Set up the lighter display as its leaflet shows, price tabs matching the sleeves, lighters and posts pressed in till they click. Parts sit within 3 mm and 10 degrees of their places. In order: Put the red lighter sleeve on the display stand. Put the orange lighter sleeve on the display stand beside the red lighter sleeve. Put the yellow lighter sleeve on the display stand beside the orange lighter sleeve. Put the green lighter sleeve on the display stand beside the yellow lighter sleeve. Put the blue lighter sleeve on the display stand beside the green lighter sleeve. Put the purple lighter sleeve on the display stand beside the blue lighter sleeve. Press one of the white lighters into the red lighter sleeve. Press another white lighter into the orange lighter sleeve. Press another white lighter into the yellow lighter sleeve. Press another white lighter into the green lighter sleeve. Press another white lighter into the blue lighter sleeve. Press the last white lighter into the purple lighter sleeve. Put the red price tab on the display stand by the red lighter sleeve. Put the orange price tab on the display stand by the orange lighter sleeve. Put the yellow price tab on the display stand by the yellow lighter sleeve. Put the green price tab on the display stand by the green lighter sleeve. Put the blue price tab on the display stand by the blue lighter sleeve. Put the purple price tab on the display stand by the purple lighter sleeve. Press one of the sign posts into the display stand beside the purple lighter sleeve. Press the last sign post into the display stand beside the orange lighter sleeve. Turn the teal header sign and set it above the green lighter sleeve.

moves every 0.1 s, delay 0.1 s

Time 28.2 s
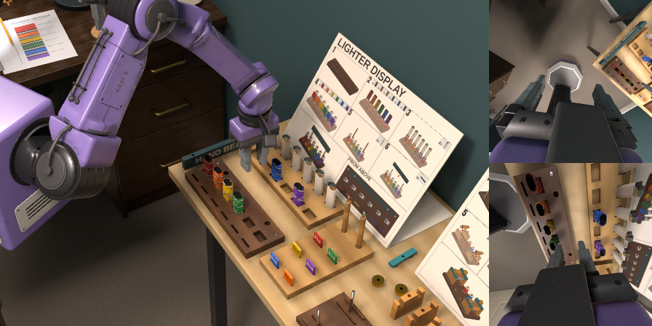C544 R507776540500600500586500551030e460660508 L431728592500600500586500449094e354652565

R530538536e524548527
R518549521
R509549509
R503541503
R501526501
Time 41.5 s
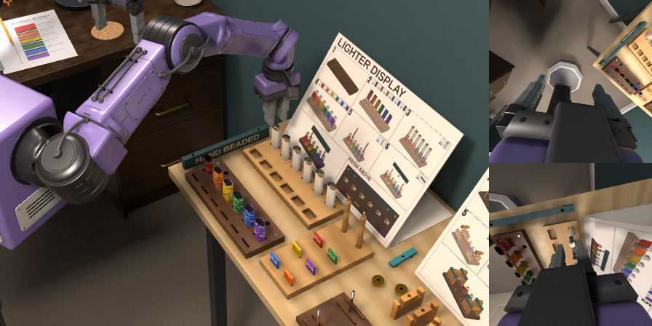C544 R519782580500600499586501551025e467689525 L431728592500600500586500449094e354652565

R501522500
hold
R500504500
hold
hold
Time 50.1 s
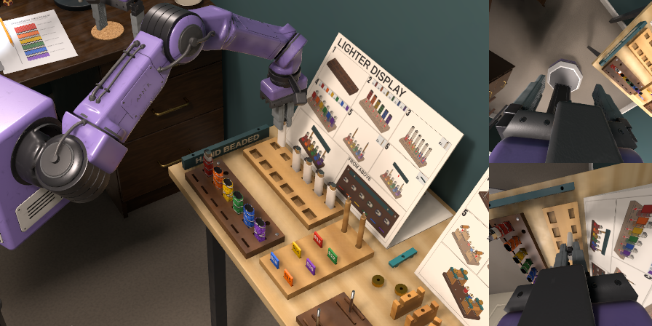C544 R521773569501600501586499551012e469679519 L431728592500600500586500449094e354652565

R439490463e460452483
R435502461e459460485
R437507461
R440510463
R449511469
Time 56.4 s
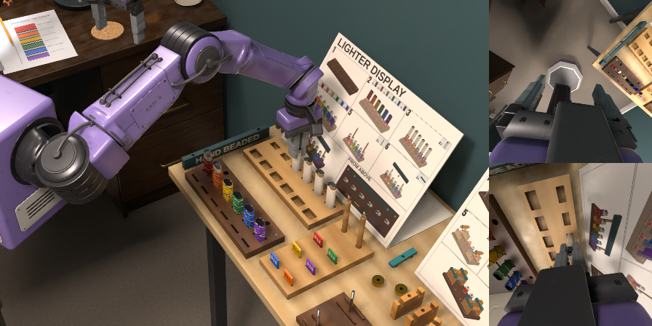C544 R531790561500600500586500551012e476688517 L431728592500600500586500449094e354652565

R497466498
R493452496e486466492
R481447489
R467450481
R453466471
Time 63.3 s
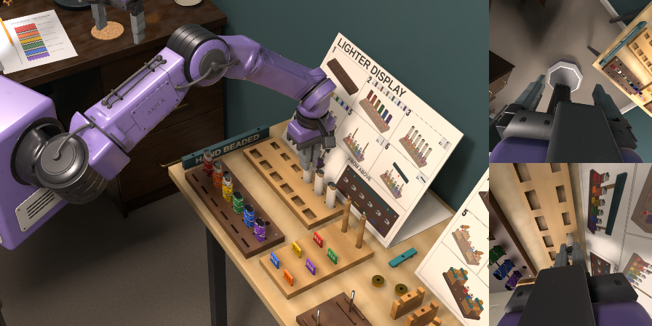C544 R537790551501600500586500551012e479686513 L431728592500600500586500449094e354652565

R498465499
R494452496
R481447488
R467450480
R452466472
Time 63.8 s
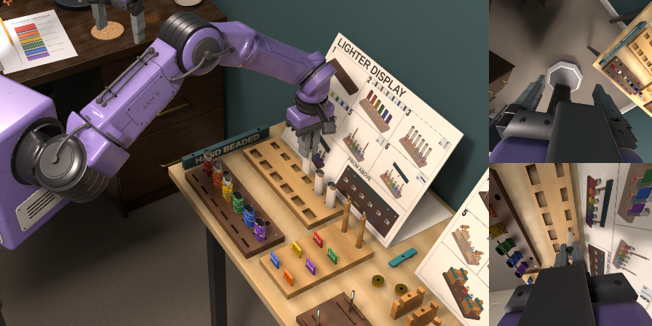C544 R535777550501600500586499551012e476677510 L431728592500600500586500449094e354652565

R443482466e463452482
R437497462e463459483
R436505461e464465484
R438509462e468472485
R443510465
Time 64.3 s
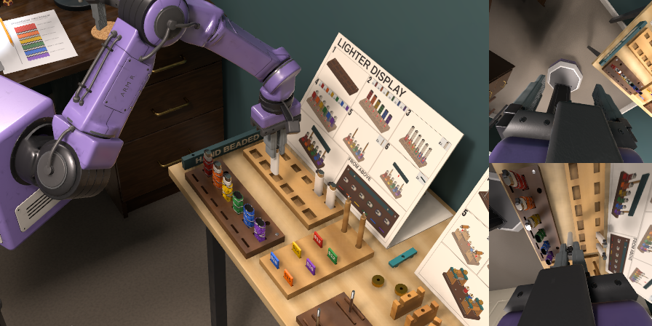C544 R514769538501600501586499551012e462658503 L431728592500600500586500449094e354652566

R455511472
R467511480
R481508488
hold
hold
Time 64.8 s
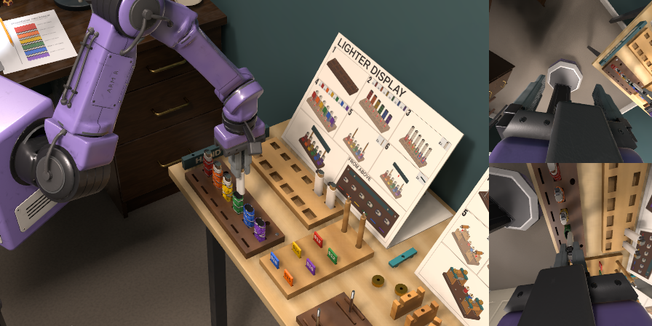C544 R497773528501600500586499551012e455652499 L431728592500600500586500449094e354652565

hold
R499500500
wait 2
R500503500
R500506500
R500514500
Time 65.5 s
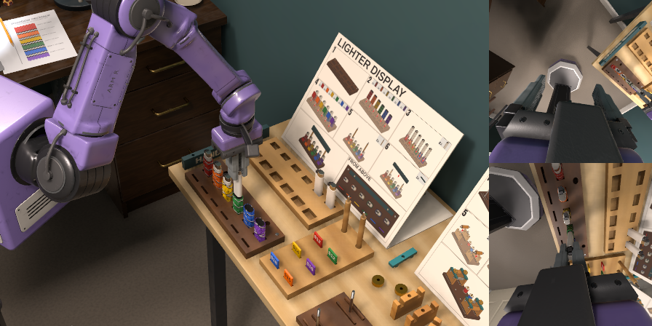C544 R496774527501600500586500551012e454652499 L431728592500600500586500449094e354652565

R500522500
R500532500
R500537500
R500538500
R500534500
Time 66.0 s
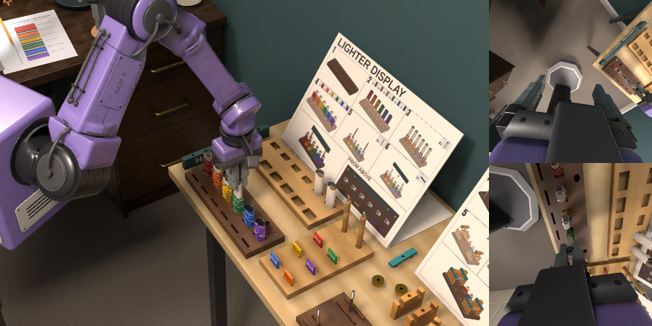C544 R496783527500600500586500551012e460657503 L431728592500600500586500449094e354652565

R500524500
R499512500
R499505500
R500500500
R500499500
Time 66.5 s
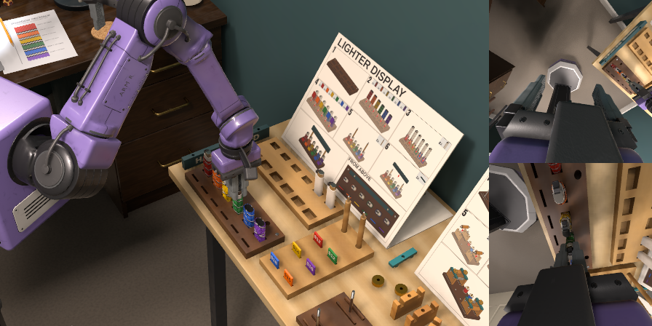C544 R496789527502600500586498551012e463661505 L430728592501600500586500449094e354652565

hold
hold
hold
hold
hold
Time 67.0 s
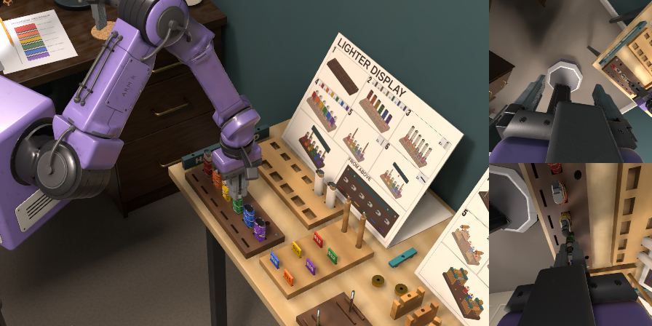C544 R496789528501600500586499551012e463660505 L431728592500600500586500449094e354652565

R500499500500500501513
hold
hold
hold
R500495500
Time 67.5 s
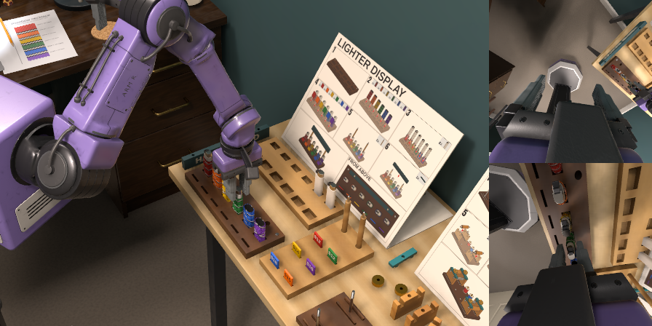C544 R496789527500600500586500551025e464660504 L431728592500600500586500449094e354652565

R500485500
R502470500e482483491
R505455501
R518455505
R537468511
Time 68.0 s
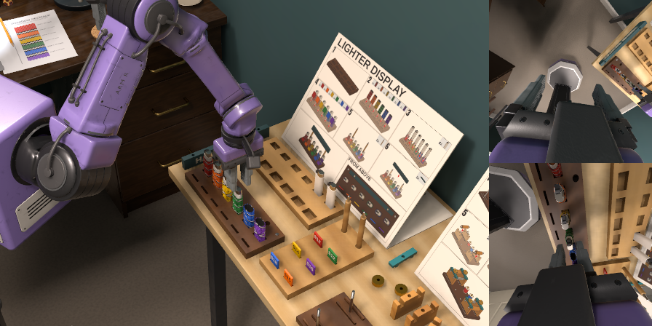C544 R497779528500600500586500551025e459656502 L431728592500600500586500449094e354652565

R554485516
R565498519
R570504521
R570505521
R569507520
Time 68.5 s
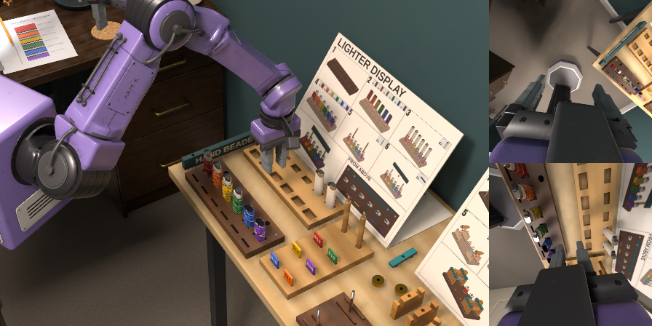C544 R516774533499600500586501551025e466660502 L431728592500600500586500449094e354652565

R568509520
R558519517
R540533511
R522540506
R509538502e510529509
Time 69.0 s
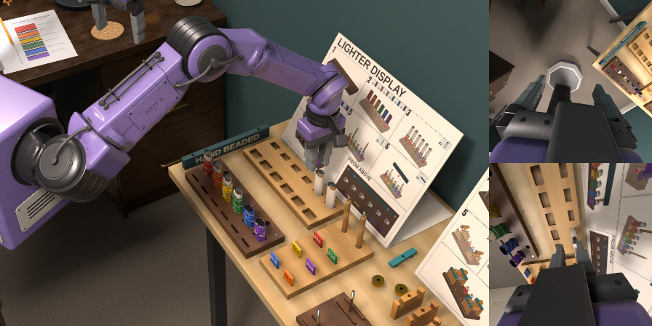C544 R541781541499600499586501551025e480678505 L431728592500600500586500449094e354652565

R502527501
R500515501
hold
hold
hold
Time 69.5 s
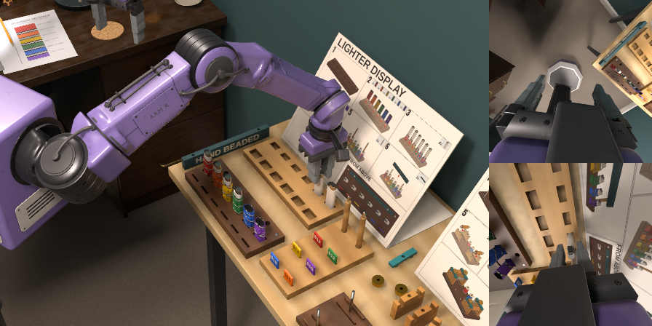C544 R542790541500600500586500551025e483686507 L431728592500600500586500449094e354652565

hold
hold
R500500500500500500475
hold
hold
hold
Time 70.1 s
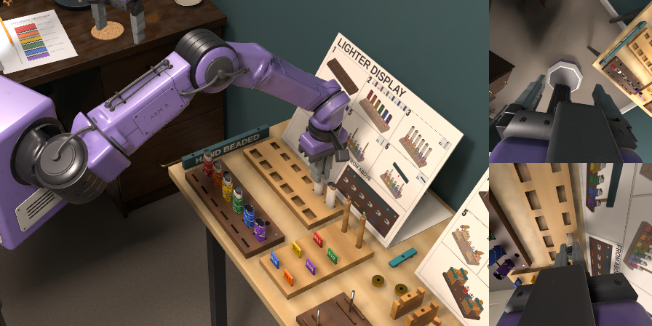C544 R542790541500600500586500551012e483686508 L431728592500600500586500449094e354652565

R500496500
R500488500
R498474499
R496458498
R487448493
R474447485
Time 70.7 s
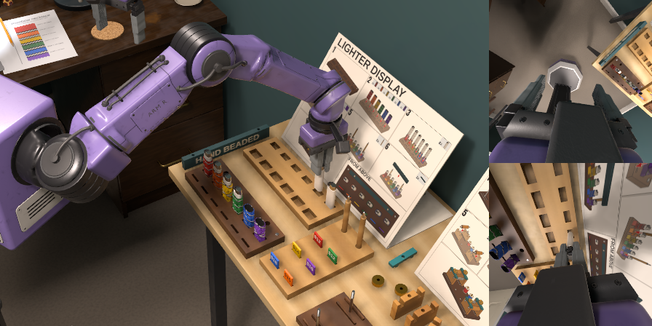C544 R542782541500600500586500551012e482681506 L431728592500600500586500449094e354652565

R460458476
R447474468e463448482
R439490463
R435501461
R437507462
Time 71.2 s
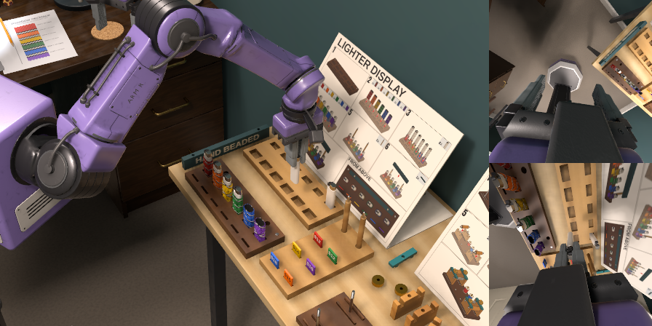C544 R525769531501600501586499551012e470662500 L431728592500600500586500449094e354652566

R440510464
R449511469
R461511476
R475510484
R486507492500500500500
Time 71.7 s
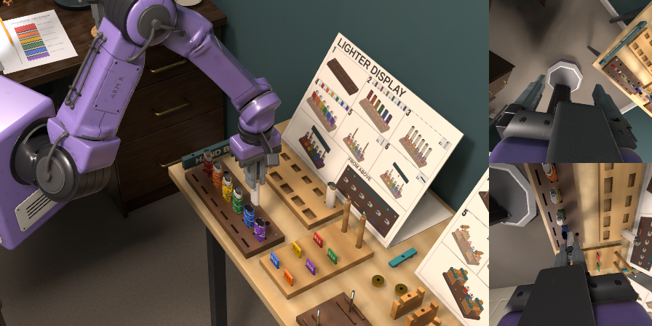C544 R505773519500600500586500551012e460652494 L431728592500600500586500449094e354652566

hold
R498501499
hold
hold
R500502500
R500506500
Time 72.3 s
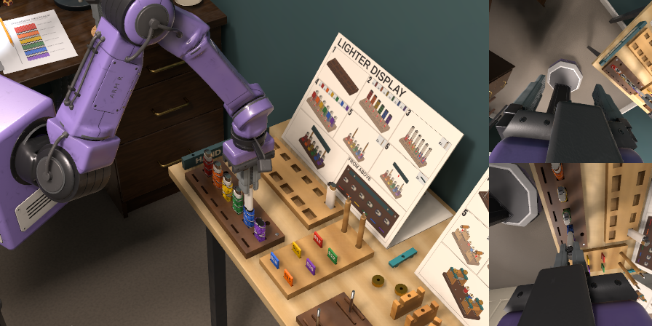C544 R502774517500600500586499551012e459651493 L431728592500600500586500449094e354652565

R500514500
R499522500
R500531500
R500537500
R500538500
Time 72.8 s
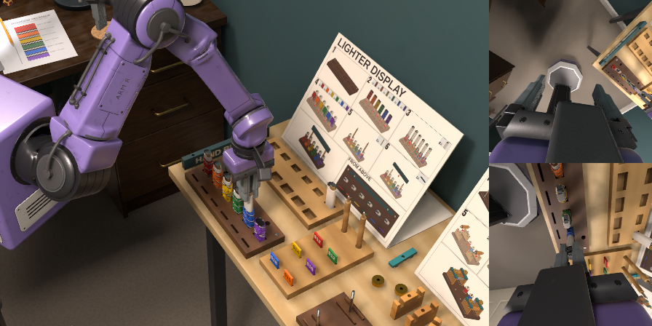C544 R502781518500600500586500551012e463654495 L431728592500600500586500449094e354652565

R500535500
R499524500
R499512500
R499506499
R500501500
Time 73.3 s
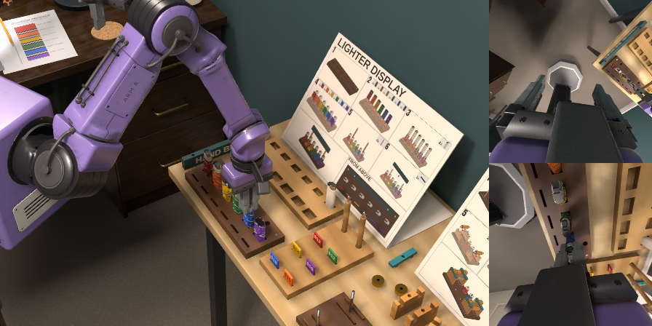C544 R502789518502600501586498551012e469660499 L430728592501600500586500449094e354652566

R500499500
hold
hold
hold
hold
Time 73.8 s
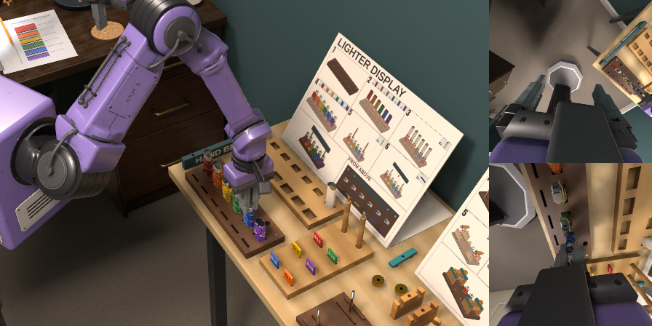C544 R502789518501600500586499551012e468660498 L431728592500600500586500449094e354652565

hold
R500500500500500500513
hold
hold
hold
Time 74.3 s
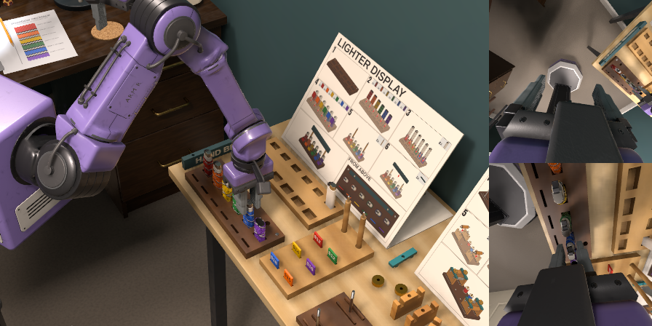C544 R502789518501600500586499551025e468660498 L431728592500600500586500449094e354652565

R500494500e494497502
R500485500e488491498
R502470500
R505455501
R518454505
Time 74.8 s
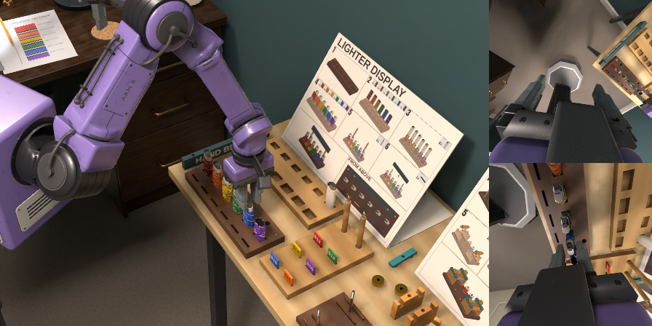C544 R503784518501600501586499551025e466657498 L431728592500600500586500449094e354652565

R537468511
R554485516
R565498519
R569503521
R570505521
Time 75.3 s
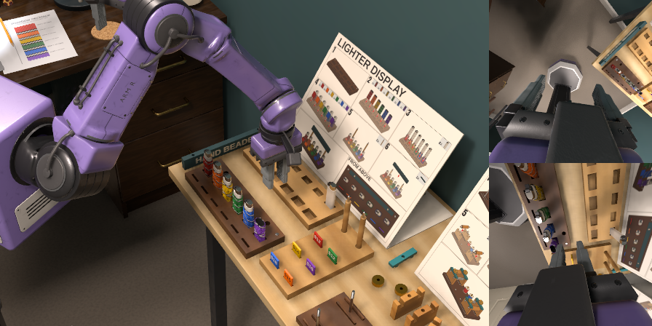C544 R519774523500600500586500551025e466657495 L431728592500600500586500449094e354652565

R569506520
R568509520
R558519517e532551513
R540533512
R522540506
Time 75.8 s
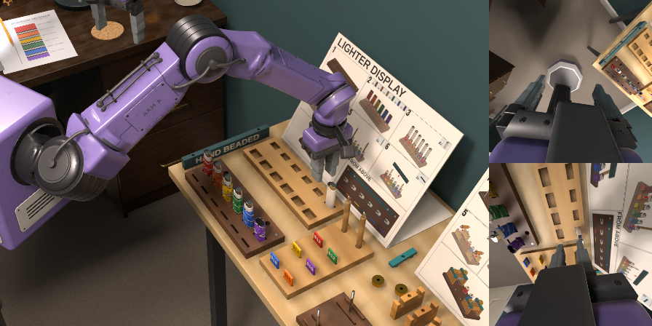C544 R544778530500600500586500551025e481674499 L431728592500600500586500449094e354652565

R509537503
R503527501
hold
R500507500
R499503500500500500500
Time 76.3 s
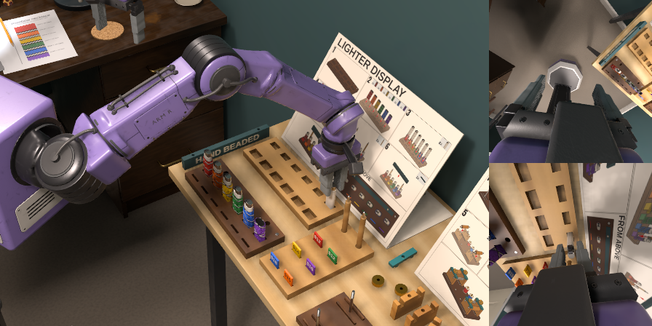C544 R548789531500600500586500551025e487685502 L431728592500600500586500449094e354652565

hold
hold
hold
R500500500500500500475
hold
hold
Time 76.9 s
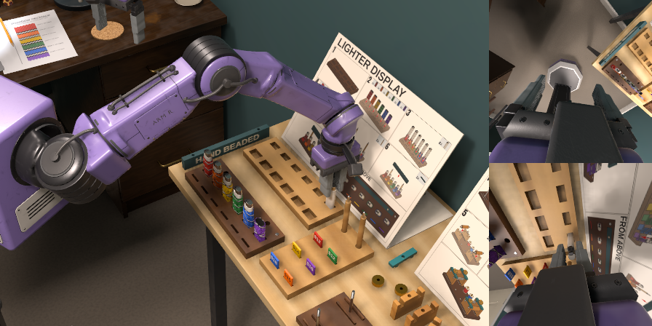C544 R548790531500600500586500551012e487686502 L431728592500600500586500449094e354653565

hold
R500495500
R500487500
R499474500
R496458498
R488449493
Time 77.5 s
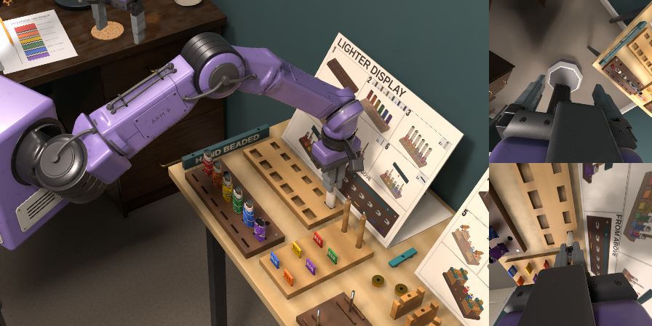C544 R548786531500600500586500551012e486684501 L431728592500600500586500449094e354653565

R474447484
R459457476
R447474468e464448482
R439490463e464455483
R436502461
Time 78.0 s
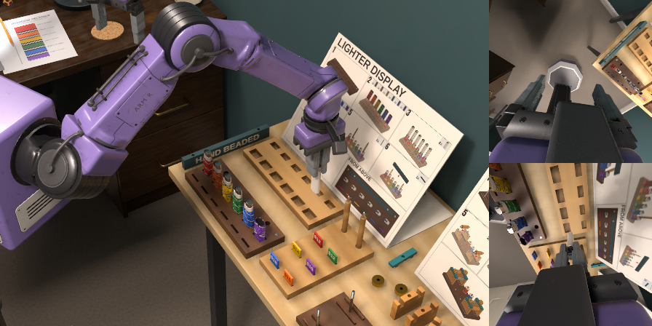C544 R536769524501600501586499551012e476665495 L431728592500600500586500449094e354653565

R437507462
R440510464
R449511469
R461511476
R474509484
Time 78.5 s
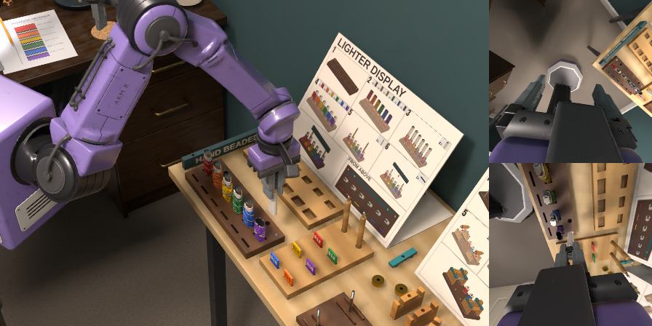C544 R513772510501600500586499551012e465653489 L431728592500600500586500449094e354652566

R486506492
hold
hold
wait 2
R499503500
R499507500
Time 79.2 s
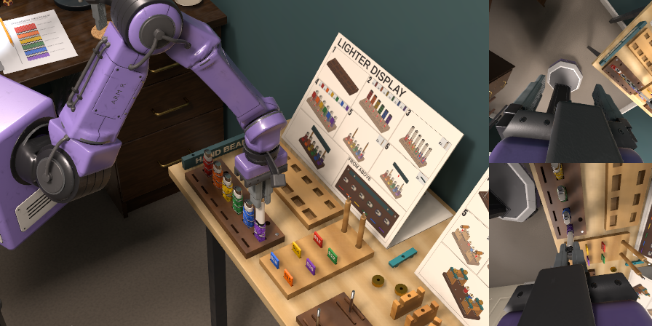C544 R508774507500600500586500551012e463651487 L431728592500600500586500449094e354652565

R499515500
R500523500
R500531500
R500537500
R500538500
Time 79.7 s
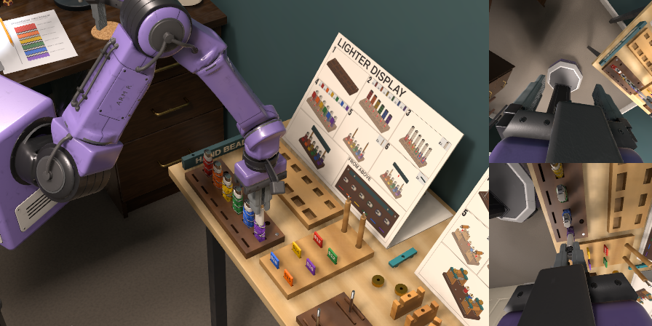C544 R508780507500600500586500551012e467654489 L431728592500600500586500449094e354652565

R500535500
R500524500
R500512499
R499505499
R500500499
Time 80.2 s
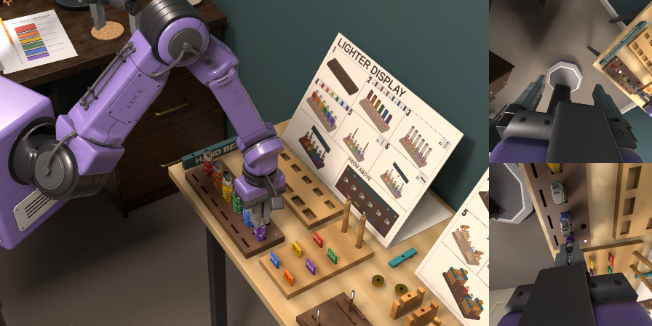C544 R508789508502600500586499551012e473660492 L430728592501600500586500449094e354652565

R500499499
hold
hold
hold
hold
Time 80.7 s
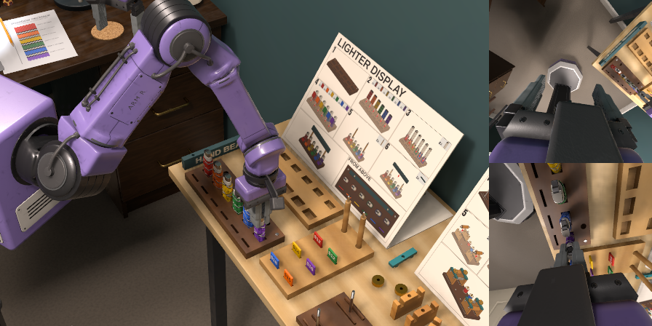C544 R508789508500600500586499551012e473660491 L431728592500600500586500449094e354652565

hold
R500499500499500500513
hold
R500499500500500500500
hold
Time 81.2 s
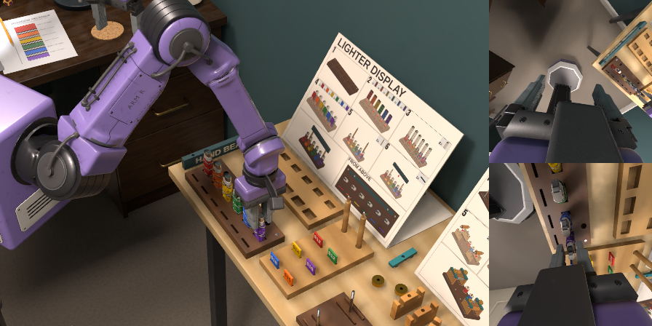C544 R508789507501600500586500551025e473660492 L431728592500600500586500449094e354652565

R500494500
R500484500e488490498
R506471499
R518462497
R535468495
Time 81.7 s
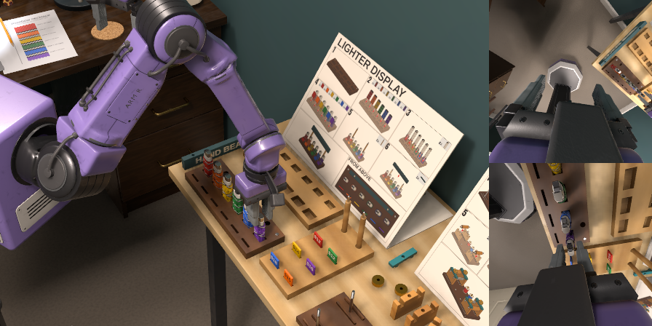C544 R509785507500600500586499551025e470657491 L431728592500600500586500449094e354652565

R552489493
R562512491500500501489
R567529490
R560539491
R546547493
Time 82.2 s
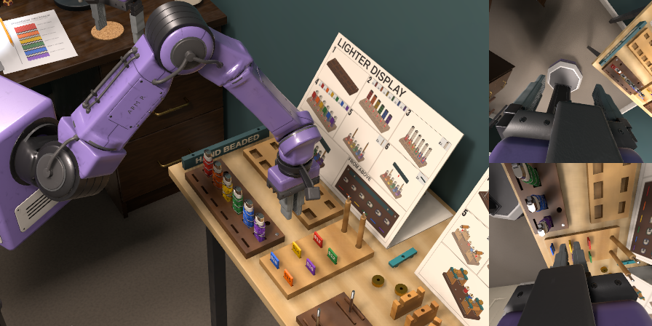C544 R524780505500600500586500551014e477662487 L431728592500600500586500449094e354652565

R529548495
R515542497
R506530499
R502518500
R500508500500500499500
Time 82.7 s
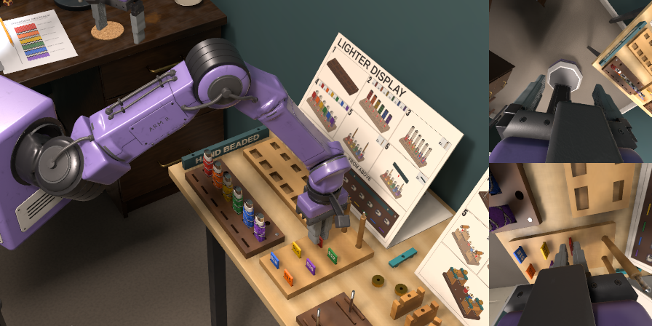C544 R539798503499600500586501551014e489678487 L431728592500600500586500449094e354652565

hold
hold
hold
hold
R500500500500500500486
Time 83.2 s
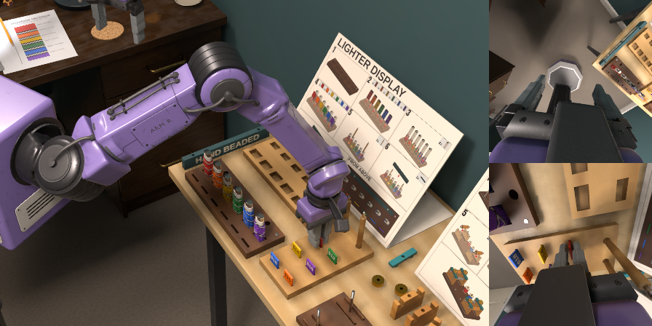C544 R539800503500600500586500551014e490679487 L431728592500600500586500449094e354652565

hold
hold
hold
R500495500
R500486500e494490502
R498471501
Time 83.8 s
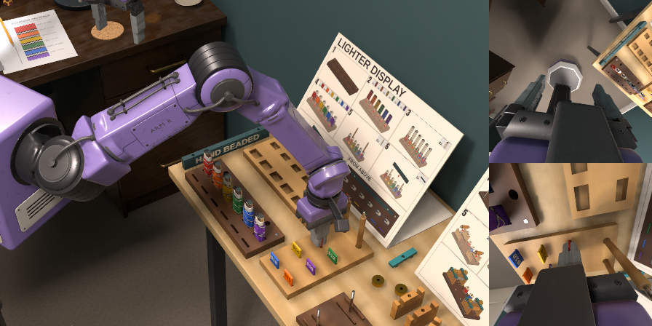C544 R539800503500600500586500551003e490679487 L431728592500600500586500449094e354652565

R495455503
R485446507
R471444513
R456454520
R444468527
